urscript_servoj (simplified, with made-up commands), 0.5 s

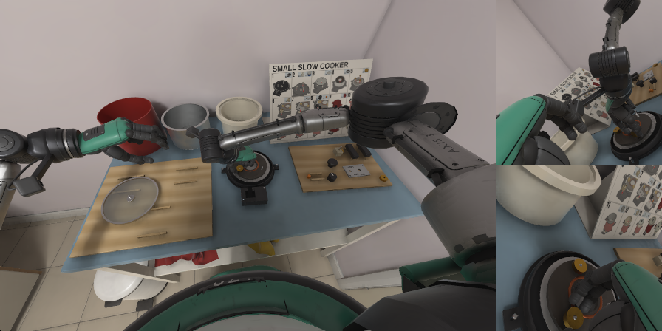R joints 87 17 -106 99 54 -99 133, 457 -42 51, 0 0 -100, 67 -74 0, 26, tips 15 27 124, 24 68 125, 6 67 126, -10 43 56, -22 42 51. L joints 8 42 5 115 105 -70 -54, 426 175 197, 20 -55 -81, -27 77 -58, 46, tips 15 -16 125, 24 -77 125, 6 -77 125, -10 -40 66, -21 -39 60. Torso joints 313. Base. Head -9 48. Camera 102 -12 513, 61 -10 -79, -16 -99 1
right: servoj([1.5184, 0.3037, -1.8525, 1.7213, 0.9395, -1.7236, 2.3291])
right: rq_move(185)
right: set_thumb([0.015, 0.027, 0.124])
right: set_index([0.024, 0.068, 0.125])
right: set_middle([0.006, 0.067, 0.126])
right: set_ring([-0.010, 0.043, 0.056])
right: set_little([-0.022, 0.042, 0.051])
left: servoj([0.1340, 0.7280, 0.0936, 1.9991, 1.8251, -1.2225, -0.9392])
left: rq_move(133)
left: set_thumb([0.015, -0.016, 0.125])
left: set_index([0.024, -0.077, 0.125])
left: set_middle([0.006, -0.077, 0.125])
left: set_ring([-0.010, -0.040, 0.066])
left: set_little([-0.021, -0.039, 0.060])
set_torso([0.313])
set_base([0.000, 0.000, 0.0000])
set_head([-0.1578, 0.8457])

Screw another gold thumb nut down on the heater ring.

right: servoj([1.6800, 0.6284, -2.0457, 1.9989, 0.7067, -0.9842, 1.4846])
right: rq_move(180)
right: set_thumb([0.015, 0.025, 0.124])
right: set_index([0.023, 0.069, 0.125])
right: set_middle([0.007, 0.069, 0.125])
right: set_ring([-0.010, 0.040, 0.064])
right: set_little([-0.021, 0.039, 0.058])
left: set_middle([0.006, -0.076, 0.125])
set_base([0.000, 0.000, -0.0002])
